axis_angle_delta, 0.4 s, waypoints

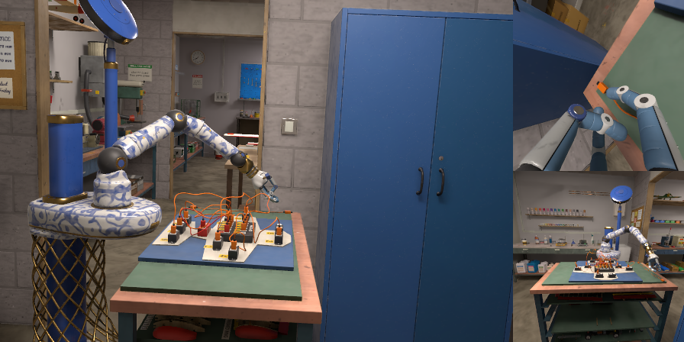R 552 545 94, 67 32 -67, -64 -22 -74, 33, tips 0 28 102, 20 11 147, -20 12 146. Base. Camera 1230 -1572 555, -34 93 -15, 93 35 4

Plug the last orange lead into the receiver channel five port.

position: 2.4 3.2 -5.9; rotation: -0.55 -0.70 0.46 4.1; gripper: 3.3; thumb: 0.0 0.0 0.0; index: 0.0 0.0 0.0; middle: 0.0 0.0 0.0
base: 0.0 0.0 0.0
